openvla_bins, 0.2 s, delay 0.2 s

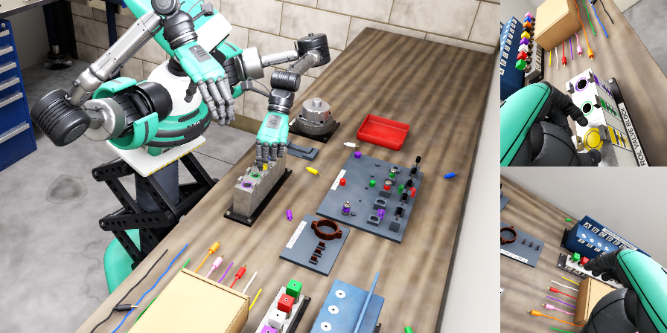R -88 -127 1052, -7 82 57, 78 40 -48, 96, tips 15 -12 123, 21 106 124, 4 106 125, -13 107 122, -28 104 102. L 35 -14 1338, -7 81 58, 28 -54 79, 18, tips 14 -23 124, 15 -70 126, 6 -43 71, -10 -41 63, -21 -39 58. Base. Camera 1744, 7 -82 -57

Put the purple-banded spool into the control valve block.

128 128 128 128 128 128 255 128 128 128 128 128 128 128 128 128 128 128 128 128 128 128 162 141 122 129 108 113 50 128 128 128 128 128 128 128 128 128 128 128 128 128 128 128 128 128 128
